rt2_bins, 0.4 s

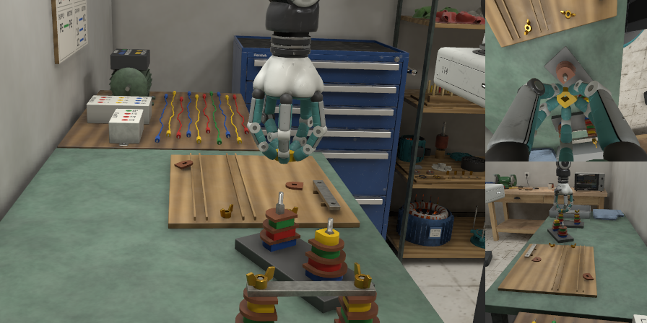R 518 194 188, -1 1 -100, -40 92 1, 29, tips 0 -22 146, 19 -6 147, 14 18 145, -13 19 147, -18 -6 146. Base. Camera 671 1071 451, -9 -95 -31, -100 9 4

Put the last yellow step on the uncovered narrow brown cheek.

0 128 128 124 127 128 129 233 127 129 128 128 127 128 128 128 128 128 128 128 128 128 128 128 128 128
